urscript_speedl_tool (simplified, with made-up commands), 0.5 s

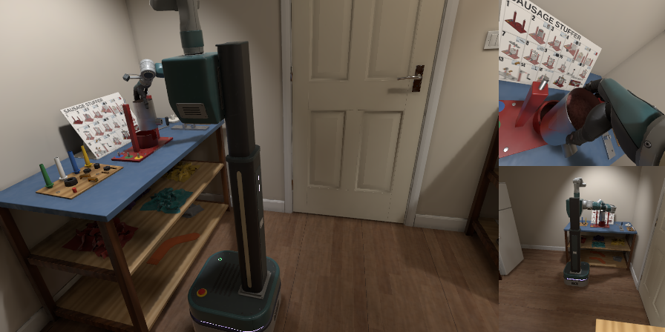R -589 338 1556, -9 99 10, -66 -13 74, 96, tips 14 -8 123, 22 105 124, 4 103 126, -13 100 122, -27 99 105. Base. Camera 1349, -3 43 90, 100 7 0

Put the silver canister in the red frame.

speedl(in_tool([0.018, 0.055, 0.049, 0.01, -0.04, 0.38]), a=5)
rq_move(36)
set_thumb([0.000, 0.000, 0.000])
set_index([0.000, 0.000, 0.000])
set_middle([0.000, 0.000, 0.000])
set_ring([0.000, 0.000, 0.000])
set_little([0.000, 0.000, 0.000])
set_base([0.000, 0.000, 0.000])
